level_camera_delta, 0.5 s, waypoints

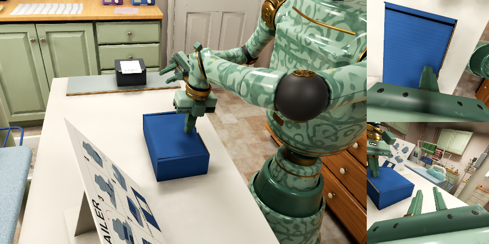R -33 465 946, -66 4 -75, -64 -55 54, 27. L 44 521 720, -12 99 3, 95 11 28, 0. Base. Camera 606, 3 57 82, 100 -6 0

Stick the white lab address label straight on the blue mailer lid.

R483482536455521467500 L498454455508502506500 B500500500
